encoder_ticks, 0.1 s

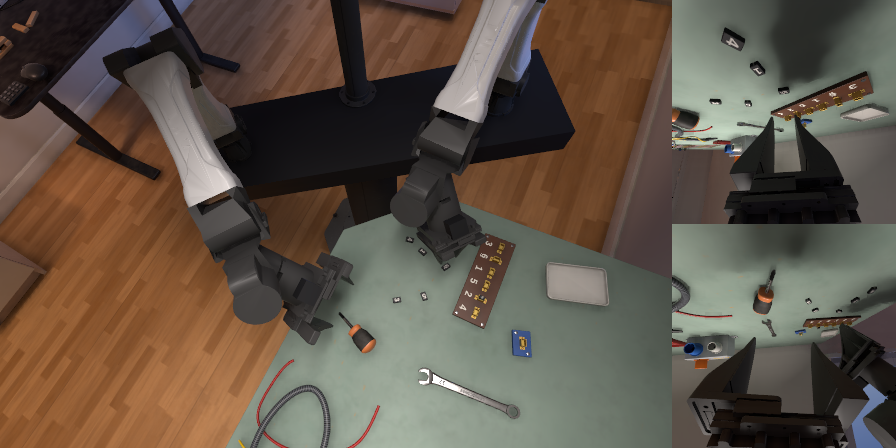R joints 18 19 100 24 58 -23, 470 -90 115, 32 66 -68, -81 56 16, 75. L joints 38 12 119 23 122 49, 395 115 57, 62 19 -76, -31 95 -2, 28. Camera 610 -7 738, -41 -10 -90, 10 98 -16
2250,2268,3183,2323,2710,1790,75,2485,2188,3402,2305,3440,2607,28

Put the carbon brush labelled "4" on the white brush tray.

2250,2268,3183,2323,2710,1790,75,2514,2126,3494,2211,3394,2505,28
